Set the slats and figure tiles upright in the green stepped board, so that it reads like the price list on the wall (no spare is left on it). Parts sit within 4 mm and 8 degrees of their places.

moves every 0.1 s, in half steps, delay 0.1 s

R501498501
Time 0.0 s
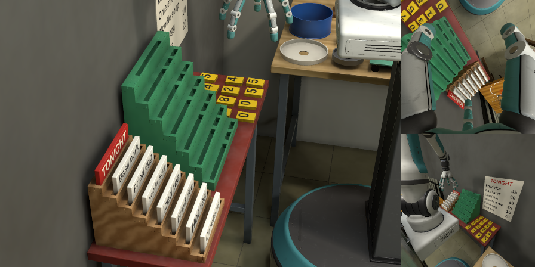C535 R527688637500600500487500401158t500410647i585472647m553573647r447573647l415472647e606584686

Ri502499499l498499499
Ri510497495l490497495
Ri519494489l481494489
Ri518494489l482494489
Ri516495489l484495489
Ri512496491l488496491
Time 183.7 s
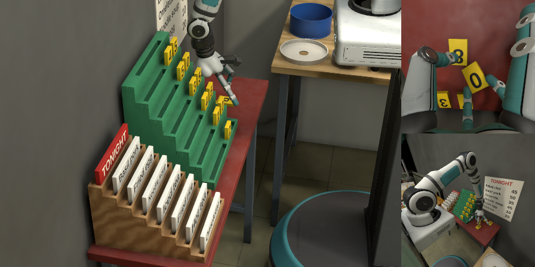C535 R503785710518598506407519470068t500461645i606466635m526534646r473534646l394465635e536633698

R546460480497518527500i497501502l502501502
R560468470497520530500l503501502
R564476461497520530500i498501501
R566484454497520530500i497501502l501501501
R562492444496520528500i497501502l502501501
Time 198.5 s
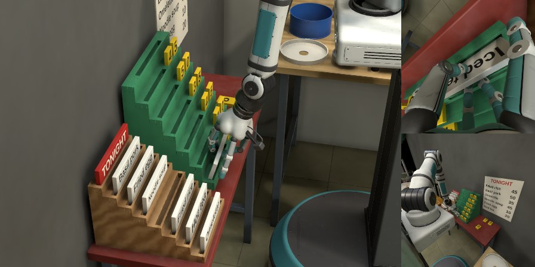C535 R505782627460591509411459523010t500486646i593470643m508510647r493511647l407470643e552626638

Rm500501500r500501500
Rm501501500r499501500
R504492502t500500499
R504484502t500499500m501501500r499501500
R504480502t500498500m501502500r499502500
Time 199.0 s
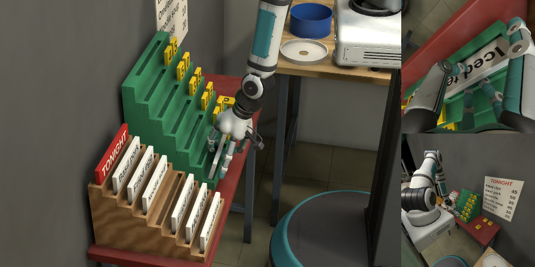C535 R505781627460591509411459523013t500484646i593470643m508511647r492512647l407470643e552626638

R504482502t500498500r499501500
Rt500499500m501501500
R501496501
hold
hold
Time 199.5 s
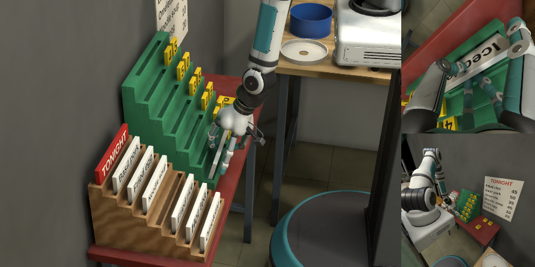C535 R505778627460591509411459523017t500482646i593470643m509513647r491513647l407470643e554623639

Ri506498497m499499499r500499500l494498496
Rt500503500i520493486m497496499r502496500l480494486
Rt500504501m496495500r503495500
Rt500505500m497496500
Rt500499500r501498500
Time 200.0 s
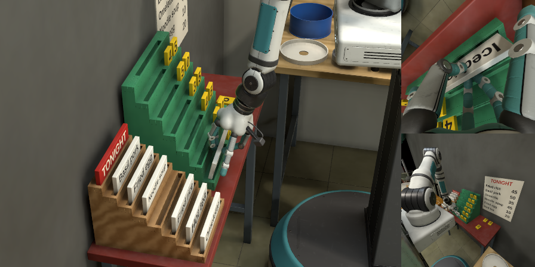C535 R505778627460591509412459523012t500484647i609465633m508511647r492511647l392465633e554623639

Rt500504497i502500498m498497497r503496497l500500499
Rt500506496i498501502m497495496r504495496l504501503
Ri495502504m497496497l506502505
Rt500507497i494502505l506502505
R503496500l506502505
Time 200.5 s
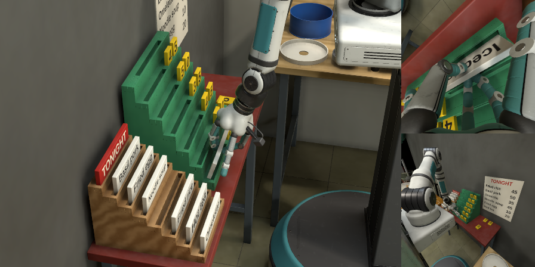C535 R505778627460591509412459523009t500484647i607465634m507509646r493509647l392465633e554623639

R503494500i494502504l506502505
R503490503l506502504
R503488503i495501503l506502504
R504486502i495502503l506502504
R506486500i494502503r502496498l506502504
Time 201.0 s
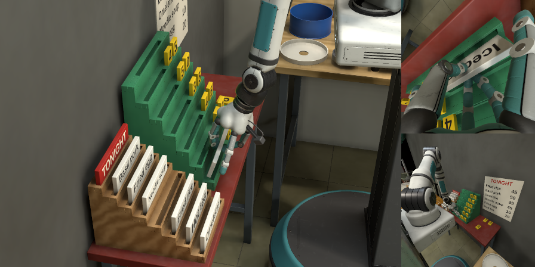C535 R505777627460591509412459523010t500485647i600468639m507509647r493509647l400468639e554622639

R506488500
R504490502
hold
Ri499500501m498495497
hold
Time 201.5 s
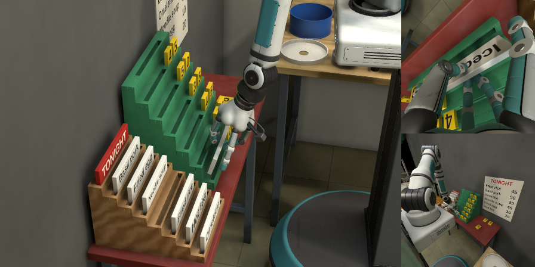C535 R506775627460591509412459523010t500485647i594470642m507509647r493509647l406469643e556620640

hold
R502498496508500500500
R502500493518500499500
R506506495514500501500
R506508500506500500500
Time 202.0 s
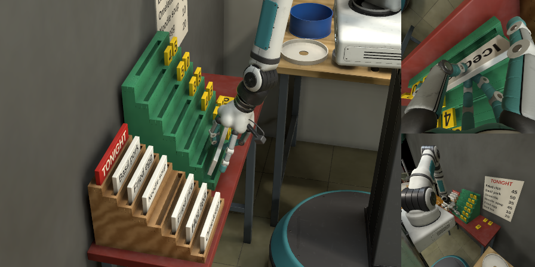C535 R506775626460591515411458520010t500485647i593470643m507509646r493509647l406470643e556621637

R504508502503500500500
R506508500503498500500
R509506498501496499500
R509504498500496500500
R507502499496500501500
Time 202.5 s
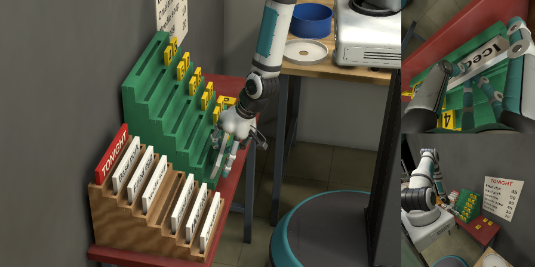C535 R507777625461590518411458517009t500485647i593470643m507509646r493509647l406470643e556624635

R504504499493502501500
R501504501491502502500
R504506504490502504500
R503506506490502501500t500507496m499496498
R501506507492502500500
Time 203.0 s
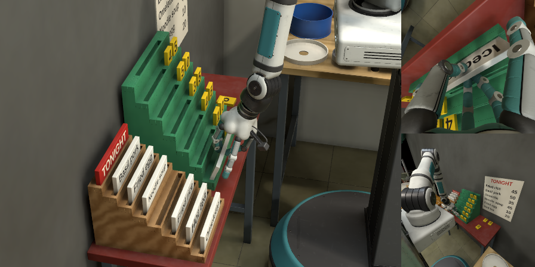C535 R508779625459590513412457520009t500485647i593470643m506509646r493509647l406470643e555624636

R494504508493500498500
R488506508495500494500
R485510508497500494500
R488514505500500494500
R494508503500500497500t500505498m497494497r502494497
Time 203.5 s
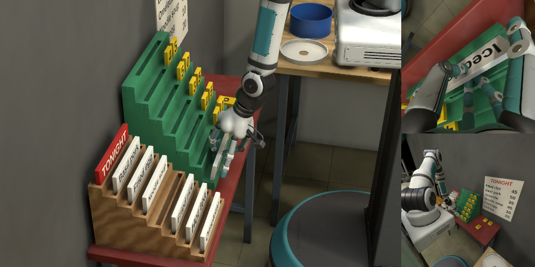C535 R506781626462592508411462523010t500486646i593470643m507510647r493510647l406470643e552626638

hold
hold
R501500501
Rt500504498m498495497r502495497
R501498501t500501499m499498499r501498499
R504494502t500499500m500501500r500501500
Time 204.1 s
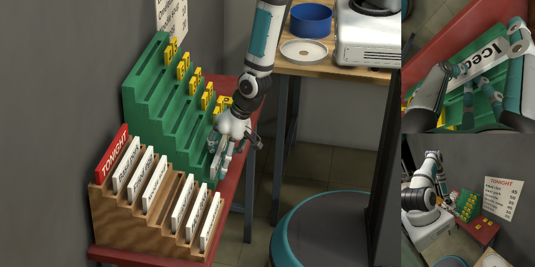C535 R505783627464593508410463523010t500486646i593470643m507510647r493511647l406470643e551627639

R506488500m501501500
R506482500r499501500
R507472499497500500500t500499500m501501500
R504464496494498497500t500497500m502502500r498502500
R496462487485496492500t500493500i506498496m505506499r495506499l494498496
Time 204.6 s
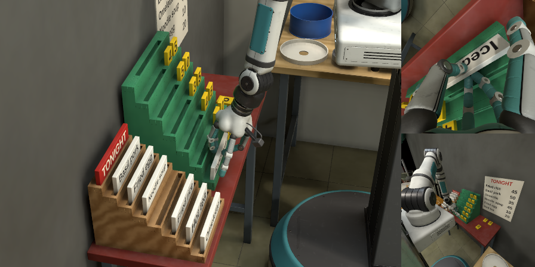C535 R505779626464593507410463524014t500485646i593470643m508512648r492512648l406470643e553623640

R487462477475494490500t500490500i512496492m506508499r494508499l488496492
R483462469472494490500t500491500i514495490m506508499r494508499l487496491
R479462462471494489500t500495500i513496491m504505500r496505500l488496491
R471460453468494489500t500499500l492497493
R463456447467494490500i505498496l495498495
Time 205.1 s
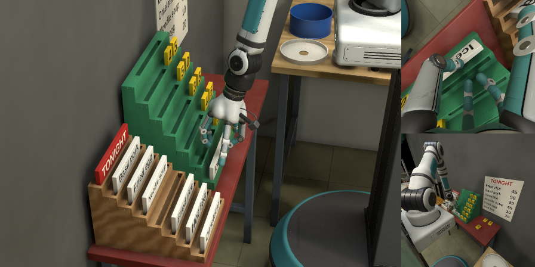C535 R502769618472595486406476525035t500474646i607465634m514520646r486520646l393465634e554616648

R458452441468492489500i502499498
R451452437471492489500
R451456439482494492500i501500499l498499498
R453460445493494495500l495499496
R457464450501496499500
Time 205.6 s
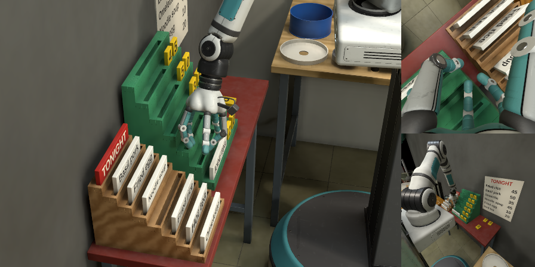C535 R490757602483591462403492524036t500474646i611464631m515521646r485521647l392465633e552616652

R458468457506498500500i502499498l496499496
R461472460510500502500l497499497
R461474460513500505500
R458474460514502506500i501500499
R457476458517502506500l497499497
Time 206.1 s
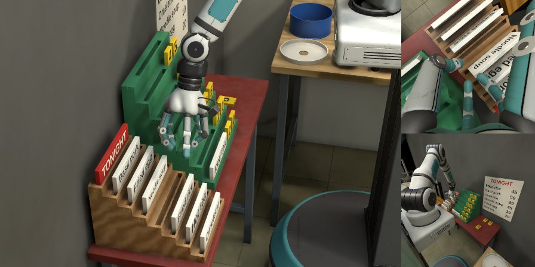C535 R477749588483593469403489521036t500474646i613463629m515521646r485521647l390464631e552621645

R454480455521504508500
R453484454525506513500l497499497
R453492454528508516500i502499498
R455498457529510517500
R465506467528510516500
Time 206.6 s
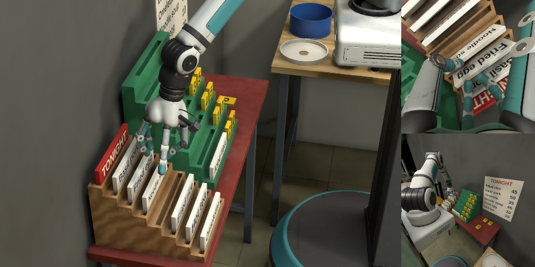C535 R465746577474596488405477522036t500474646i611464631m515521646r485521647l389464631e551630636

R474510477523508514500i501500499
R486510488516506512500
R495506494510504508500
R500500500506502503500
hold
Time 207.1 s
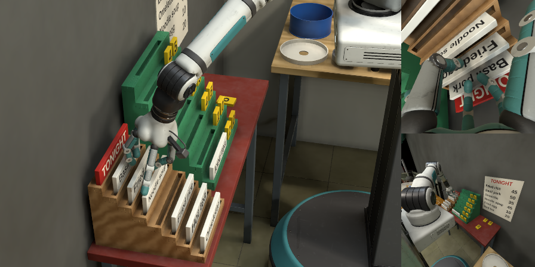C535 R458748572464593508410463522036t500474646i611464631m515521646r485521647l388464630e550645627

hold
hold
hold
R500508503t500503500m498497500r502497500l499499499
R497518503499498501500t500504500m498496500r503496500
R497522503t500504500m497496500r503496500
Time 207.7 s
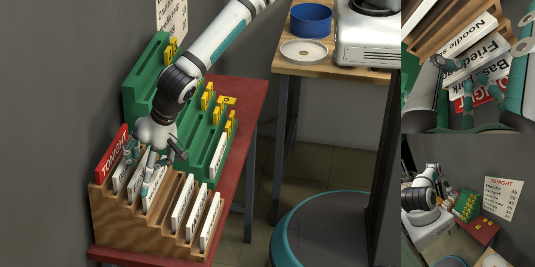C535 R457750572464593509410463522034t500475646i611464631m514520647r486520647l388464630e550646627

R497518503t500504500m497496500r503495500l499500499
R497510503t500504500m497496500r503495500
R499502501t500504500m497496500r503495500
Rt500504500m497496500r504495499
R503498503t500504500m497496500r504495499
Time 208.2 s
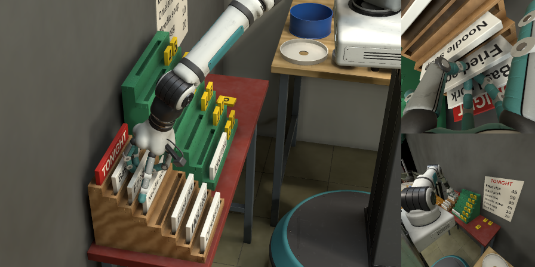C535 R456753572463593508410463522019t500482646i611464631m510514647r490513647l389464631e549649627

Rt500504501m497496500r504495500
R503496503t500503500m497496500r502498500
R504494502t500499500m497495500r500500499
R504490502t500504498i501500499m498497498r502496498l499500499
R506480500t500507496i498501502m497496496r503494496l502501502
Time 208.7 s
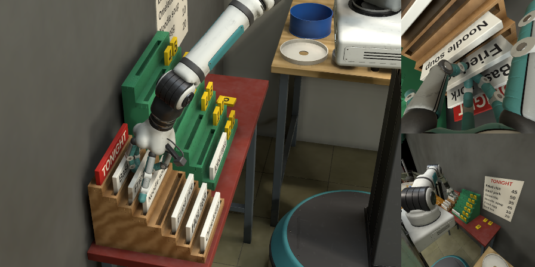C535 R456753572464593508410463522013t500483647i611464631m507510648r492511647l389464631e549649627

R507472502t500508496i495501504l505501504
R508464500t500508496i494502505r503495497l506502505
R514462504t500507497i495502504l505502504
R533458519504502504500i495502504l505502504
R552460539507502507500i495502504m498496498l505502504
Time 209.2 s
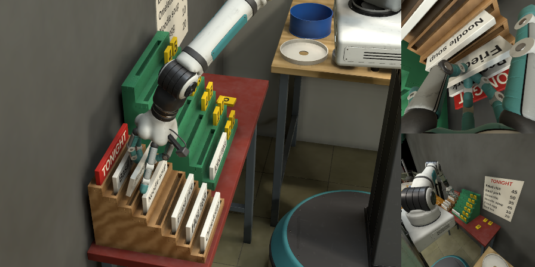C535 R458746573463593508410462522010t500485647i605466636m507510646r493510646l395466636e550643628

R562466554505502506500
R564478561505502506500
R563492564506500503500l500499500
R562502563506500503500i501500499l499499499
R559512565506500503500
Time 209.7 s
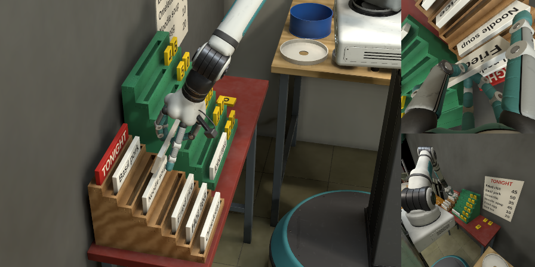C535 R474740588458590513412456520010t500485647i600468640m507510646r493509646l399467639e559622633

R558520567504500502500i500500499
R557530572504500502500i498500501
R559536577i496501503
R559540577503500500500i494501503
R553540576i496501502m499497499
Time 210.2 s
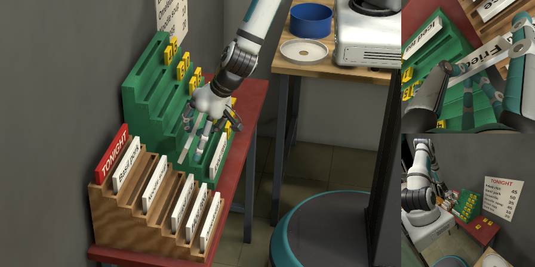C535 R490748606456588516413454518010t500485647i599468640m507510646r493509646l401468640e564613638

R543540574503500500500i499500500
R535538571i498501501
R522538561503500500500
R512534549
R504526534501500501500
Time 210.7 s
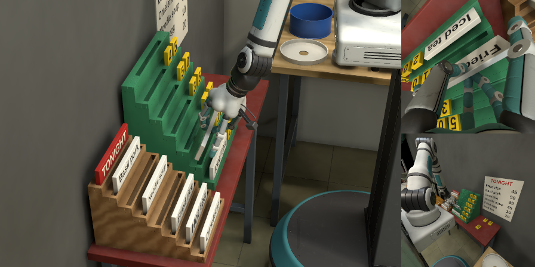C535 R499759624456588518413453517010t500485647i594469643m507510647r493510646l401468640e562612642

R502518520
R501508510
hold
hold
hold
R503500500501498501500
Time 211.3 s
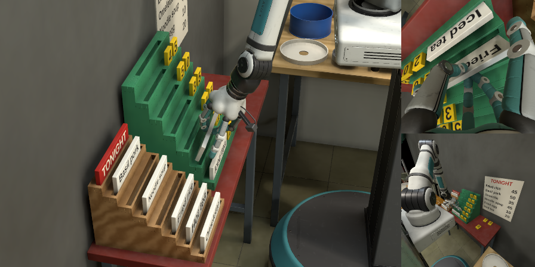C535 R499763628456588518414453517010t500485647i593470643m507510647r493510646l401468640e560615642

R504502499
R504506499503498500500
R506508500
R508506500500496500500
R510502499
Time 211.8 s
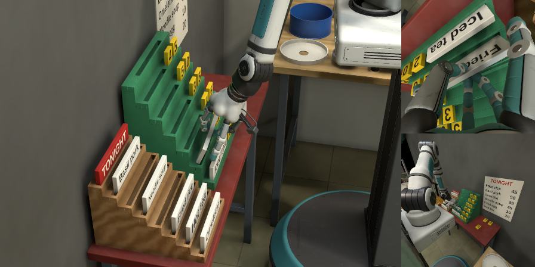C535 R499764627455587519413452515010t500485647i593470643m507510647r493510646l401468640e559616641

R507502499497498500500
R503504497494502503500
R501504501491504502500
R504504504490502501500
R504504507490502501500
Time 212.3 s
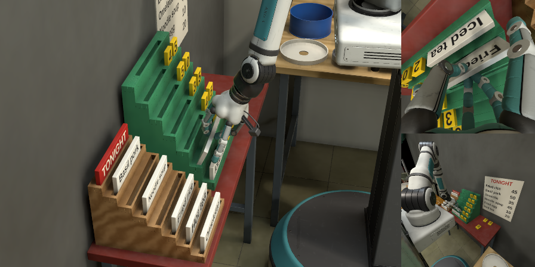C535 R500766627454588516414452516010t500485647i593470643m507510647r493509646l401467640e559616640

R501506507490502501500r501495498
R492506510493500498500
R482504510496498493500
R483508508
R487514506499500496500
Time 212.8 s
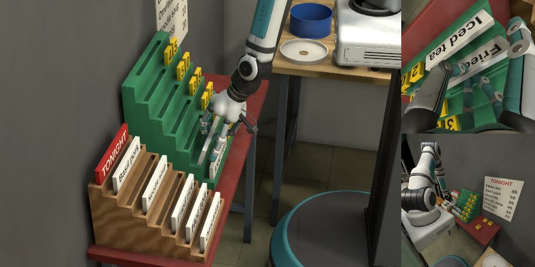C535 R498768628456589509413455520010t500486647i593470643m507510647r493510647l401467640e556617644

Rm498495498r502493497
R499500501
R501498501500500500500
hold
hold
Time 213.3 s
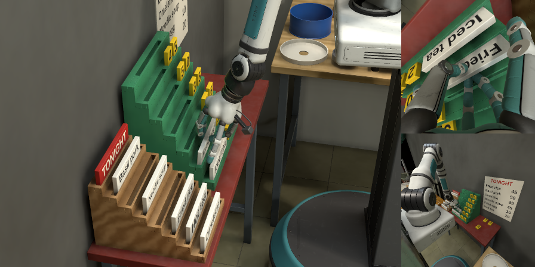C535 R497770629458590509412457520011t500486646i593470643m507511648r493511648l400467640e554618644

R501498501t500504498m499496497r502494497
R504494502t500501499m499499499r501498499l499500500
R506488500t500499500m500501500r500501500
R506480500r499501500
R507468493501500501500m501501500
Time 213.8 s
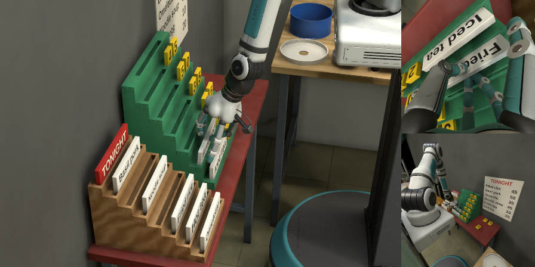C535 R497769629458590509412457520013t500485647i593470643m507512648r493511648l400468640e555617644

R502460482t500499500r499501500
R488462454503502503500t500495500i509497494m504504499r497504499l494498496
R474470429501502504500t500492500i513496492m505506499r495506499l491497493
R465474410501502504500t500490500i513496491m507508499r494508499l491497492
R458474406i511496492r495507500l493498494
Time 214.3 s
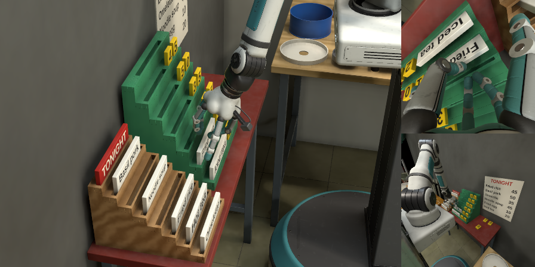C535 R494760619457589511413455520020t500480646i600468639m510515647r490514647l396466637e560614642

R455476406i508497493l495498495
R452476408499500499500t500499500
R452476408r499501500l498499498
R451478410497500497500i503499497
R451482410496500496500l499500499
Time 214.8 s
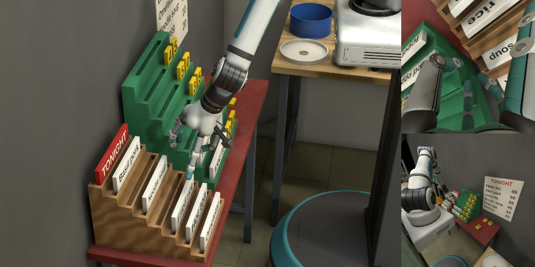C535 R481754594457589511413455521036t500473647i610464632m515521646r485521647l388463630e559622633

R449486414496500496500
R454494428497498494500
R462504446497498494500
R475508466
R487508485497500497500
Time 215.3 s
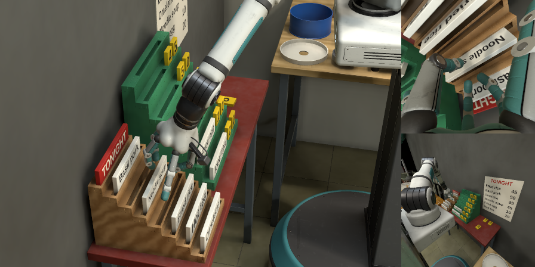C535 R468753572462592510411461522036t500474647i612463630m515521646r485521647l388463629e554639626

R496502496
hold
hold
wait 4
R501496501
hold
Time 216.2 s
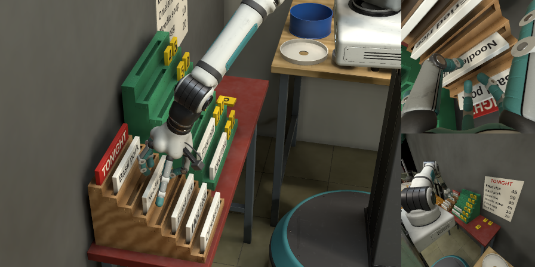C535 R466754570463593509410462522036t500474647i612463630m515521646r485521647l387463629e553643625

hold
hold
R500508503t500503500i501500499m498498500r502497500
R497518506t500505500m497497500r503496500
R497522506t500505500m497497500r503496500
R497518503t500505500m497496500r503496500
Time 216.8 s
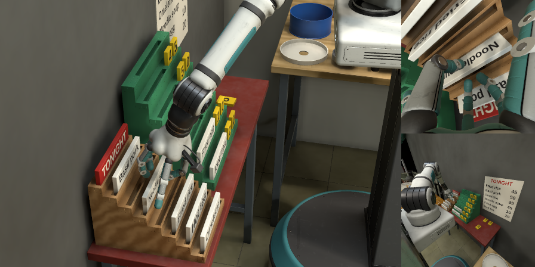C535 R465757570463593509410462522029t500478647i611464631m513519646r487518647l387463629e552645625

R497510503500500500500t500505500m498496500r503496500
R500504503t500505500m498496500r503496500
Rt500505500m497496500r503495500
R501498501t500505500m497496500r503495500
Rt500505500m497496500r503495500
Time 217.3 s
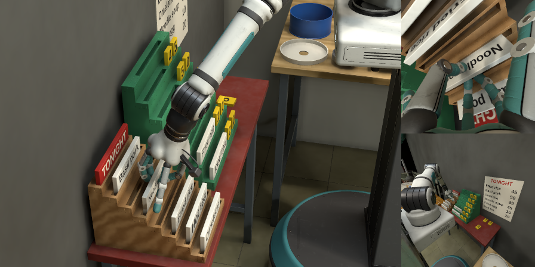C535 R465759570463593509410462522017t500484647i611464631m510514647r490513647l387463629e551647625

R503496503t500500499m497496500r501499499
R504492502t500503499m499498499r502497498
R504488502t500506496i499500500m498496497r504494496l503501503
R504482502t500508496i496501503r503495497l505502504
R507474502i495502504l506502505
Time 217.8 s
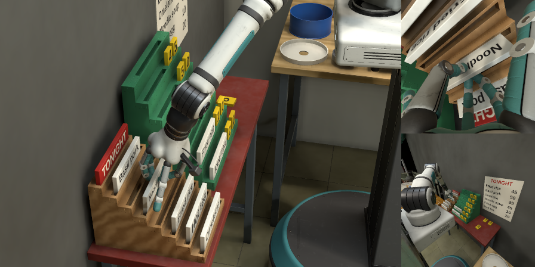C535 R465758570464593509410462522012t500485647i609465633m508512646r493511647l389464630e552647625

R510464499i496501503r502495498l506502505
R517460504l506502504
R537468532503502503500i501500500m498497498r501495498l506502504
R556478562504504504500l506502504
R564486582504504504500
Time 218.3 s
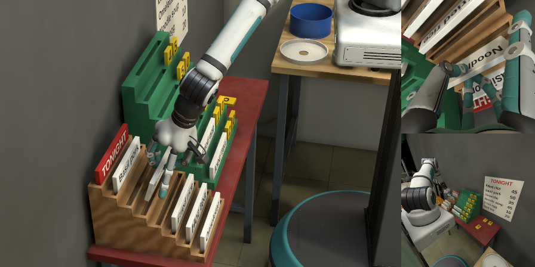C535 R470751574462592510411461522011t500487646i601467639m508511646r493511647l398467637e555637626

R559492589506502503500
R548496594506502503500i498500501m499496499l503501503
R539496597506500503500
R535496601506500503500i497501502m500496499l505501503
R532496604506498503500i497501502
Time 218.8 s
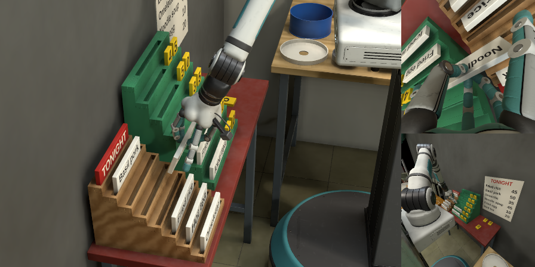C535 R484749599459590514412457521011t500486646i600467639m508511646r493510647l402468641e561619635

R529496603506498503500
R528498599506498503500i498501501l502501501
R521502589
R515506573504500502500
R506506548504500502500i498501501r501495498
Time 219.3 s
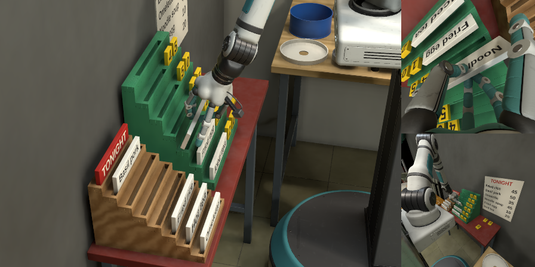C535 R490749625456588517413454518011t500486646i597469641m508511646r493510647l406469643e563609646

R501506528504500502500
R501504513i497501501m499496498
R503500506501500501500
hold
hold
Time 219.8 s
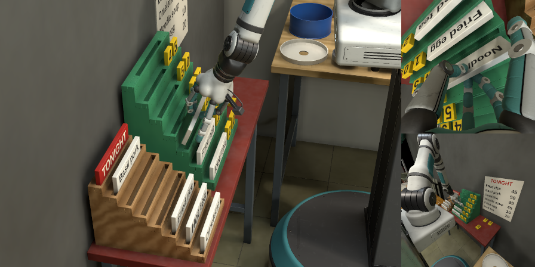C535 R490751630455588519414452517011t500486646i594470643m508511646r493510647l407470643e562609648

R503504500503498500500
R504512499
R507512499504498499500
R507508499504498499500
R507504499503496500500
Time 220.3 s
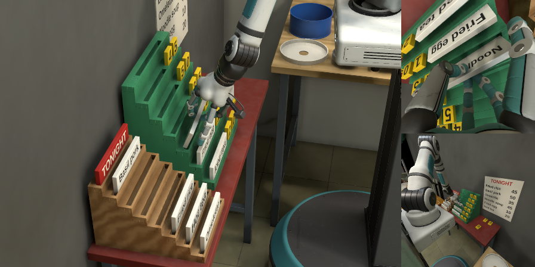C535 R491753630456587520413453514011t500486646i594470642m508511646r493510647l407470643e561610647

R510504499499496501500
R507504499496498501500
R504504499493502501500
R503504500491504502500
R504504504491504502500i500500501m500496498r500495498
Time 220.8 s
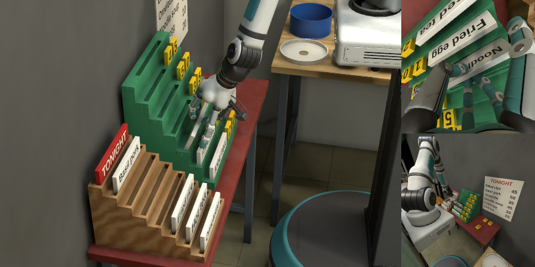C535 R492755629455587518413452515011t500486646i594470642m508511646r492510647l407470643e561611646

R503504506490502501500
R501506507490502501500
R492506510493500495500
R482504510496498493500
R481508509497498494500
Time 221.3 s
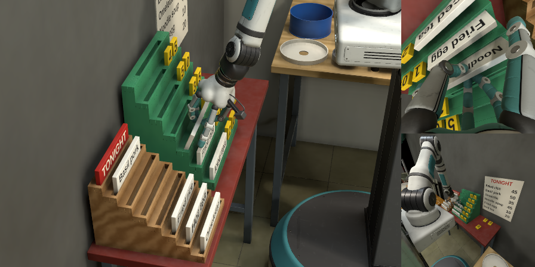C535 R491757630456589512413455520010t500487646i594470643m508511646r492510647l407470643e559611648

R487514506499500496500t500505498i501500499
R493510504
hold
Ri499500500r501493497
hold
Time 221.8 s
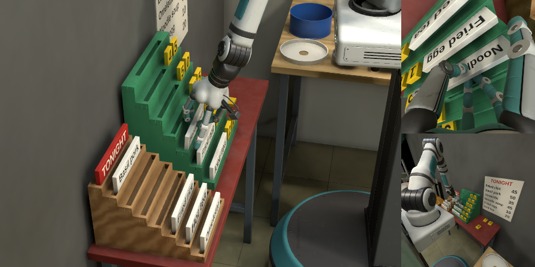C535 R488759631459590511412457520012t500486646i594470643m508512646r492511647l407470643e557613649

Rt500504498i499500500m500496498r500495497
R501498501t500501499i501500500m500499499r500498499
R504494502t500499500m500501500r500501500
R506488500r500501500
R507480499t500499500m501500500r499501500
R509470495t500499500m501500500
R512464484t500497500m503502500r498502500
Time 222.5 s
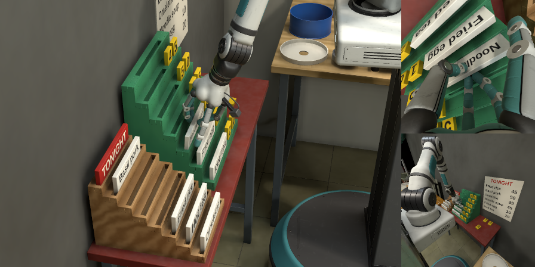C535 R489756631458590511412457520015t500485647i594470643m509513647r491513648l407470643e558611650

R518474457t500494500i507498496m504505500r495506500l493498496
R522488429t500491500i512496492m506508500r494508499l488496493
R523506412t500492500i514495490l487496491
R522518408l488496491
R520528406500500497500i507497493m501502500l495498496
